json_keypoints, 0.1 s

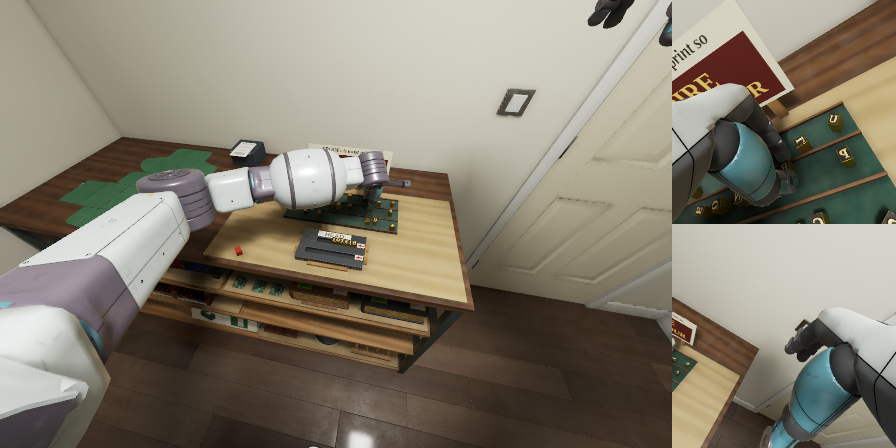R 630 -289 583, 0 0 -100, 100 0 0, 119, tips 21 -14 152, 30 130 154, 6 130 155. L 797 21 48, 1 -1 -100, -99 -12 -1, 2, tips 21 -41 152, 24 -73 154, 9 -53 89. Base. Head 12 47. Camera 153 16 626, 66 14 -74, 20 -98 0
{"right": {"points": [630.4, -289.3, 703.1, 561.0, -289.3, 583.1, 700.0, -289.0, 583.1], "thumb": [21.3, -13.6, 151.9], "index": [30.0, 129.6, 153.6], "middle": [5.7, 130.3, 154.5]}, "left": {"points": [796.0, 21.8, 167.7, 786.1, 19.3, 47.6, 807.9, 21.9, 47.8], "thumb": [21.2, -41.0, 152.5], "index": [24.0, -73.3, 154.3], "middle": [8.7, -53.5, 88.8]}, "base": [0.0, 0.0, 0.000], "head": [0.203, 0.826]}

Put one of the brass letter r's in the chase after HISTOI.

{"right": {"points": [630.2, -289.1, 703.0, 560.8, -289.1, 583.0, 699.8, -288.8, 583.0]}, "left": {"points": [796.0, 21.8, 177.7, 787.1, 19.4, 57.6, 806.9, 21.8, 57.8], "thumb": [22.4, -51.2, 149.7], "index": [25.0, -64.5, 151.3], "middle": [8.7, -53.5, 85.6]}, "base": [0.1, 0.0, 0.000]}
